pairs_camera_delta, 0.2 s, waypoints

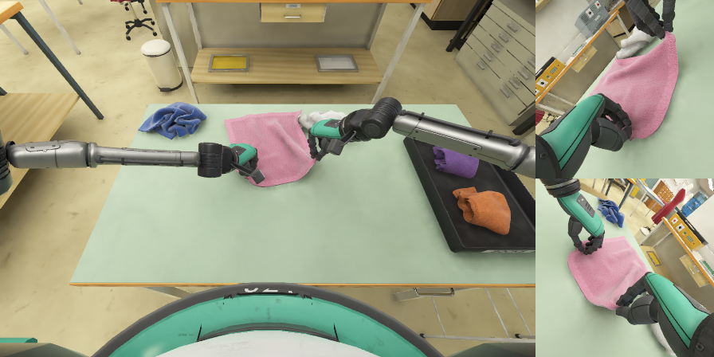R 138 -67 627, 0 55 84, -64 -64 42, 0, tips 16 39 126, 22 51 126, 8 52 126, -13 47 122, -28 49 109. L -57 -21 677, 3 49 87, -43 79 -43, 0, tips 16 -42 122, 21 -57 124, 4 -57 124, -13 -55 122, -28 -57 109. Base. Head 0 54. Camera 1372, 0 -54 -84

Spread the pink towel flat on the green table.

R: position x=+0 y=+0 z=+0 thumb thumb_x=+5 thumb_y=+43 thumb_z=-26 index index_x=-4 index_y=-24 index_z=-13 middle middle_x=-4 middle_y=-13 middle_z=-7 ring ring_x=+0 ring_y=+0 ring_z=+0 little little_x=+0 little_y=+0 little_z=+0 | L: position x=+1 y=-1 z=+3 rotation rx=+0.5 ry=+0.0 rz=+0.0 thumb thumb_x=+4 thumb_y=-29 thumb_z=-17 index index_x=-1 index_y=+18 index_z=-8 middle middle_x=+1 middle_y=+9 middle_z=-4 ring ring_x=+0 ring_y=+0 ring_z=+0 little little_x=+0 little_y=+1 little_z=+0 | base forward=+0 left=+0 turn_left=+0.0
